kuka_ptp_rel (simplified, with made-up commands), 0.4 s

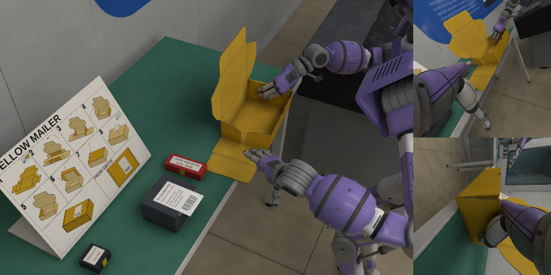R joints 42 38 -32 113 54 -40 -76, 521 -83 835, 78 9 -62, -7 100 5, 12, tips 10 34 122, 20 62 124, 4 61 124, -13 59 121. L joints -19 50 43 128 91 -58 -40, 328 331 876, 13 -12 -98, -75 64 -18, 96, tips 4 12 121, 27 -143 97, 4 -153 102, -18 -147 95. Torso joints 407. Base. Camera 89 1122 1821, 35 -63 -69, -88 -48 -1

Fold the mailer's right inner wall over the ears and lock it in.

R: PTP_REL {A1 -0.22, A2 -0.21, A3 -0.49, A4 -1.10, A5 0.30, A6 1.05, A7 -0.99}
R: GRIP(0.2)
R: SET_thumb({thumb_x 3.3, thumb_y 4.9, thumb_z -2.4})
R: SET_index({index_x -0.3, index_y -3.0, index_z -1.1})
L: PTP_REL {A1 0.07, A2 0.10, A3 -0.03, A4 -0.01, A5 -0.02, A6 0.01, A7 0.11}
